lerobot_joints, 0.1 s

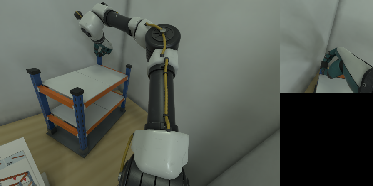R joints 2 125 65 -102 71 -79, 467 -706 357, 37 -29 -88, -32 -93 17, 22, tips 15 28 124, 24 64 125, 7 67 125, -9 40 59, -20 38 54. Torso joints 185. Base. Head -76 29. Camera 113 -94 555, 10 -84 -53, -95 -24 19
{"j1.pos": 2.2, "j2.pos": 124.9, "j3.pos": 64.5, "j4.pos": -102.2, "j5.pos": 71.4, "j6.pos": -78.9, "grip.pos": 23, "thumb_x.pos": 15.0, "thumb_y.pos": 28.4, "thumb_z.pos": 124.0, "index_x.pos": 24.0, "index_y.pos": 63.9, "index_z.pos": 125.2, "middle_x.pos": 6.7, "middle_y.pos": 67.1, "middle_z.pos": 124.6, "ring_x.pos": -9.2, "ring_y.pos": 39.8, "ring_z.pos": 59.0, "little_x.pos": -20.2, "little_y.pos": 38.4, "little_z.pos": 54.4, "t1.pos": 185.0, "forward.pos": 0.0, "left.pos": 0.0, "turn_left.pos": 0.0, "pan.pos": -76.5, "tilt.pos": 29.4}

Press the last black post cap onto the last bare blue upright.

{"j1.pos": -1.8, "j2.pos": 126.5, "j3.pos": 58.2, "j4.pos": -94.5, "j5.pos": 71.7, "j6.pos": -85.5, "grip.pos": 8, "thumb_x.pos": 16.9, "thumb_y.pos": 48.3, "thumb_z.pos": 117.5, "index_x.pos": 22.6, "index_y.pos": 54.4, "index_z.pos": 122.3, "middle_x.pos": 6.2, "middle_y.pos": 58.6, "middle_z.pos": 121.8, "ring_x.pos": -9.4, "ring_y.pos": 39.9, "ring_z.pos": 58.4, "little_x.pos": -20.0, "little_y.pos": 39.0, "little_z.pos": 54.6, "t1.pos": 184.9, "forward.pos": -0.1, "left.pos": -0.2, "turn_left.pos": 0.0, "pan.pos": -76.4, "tilt.pos": 29.4}
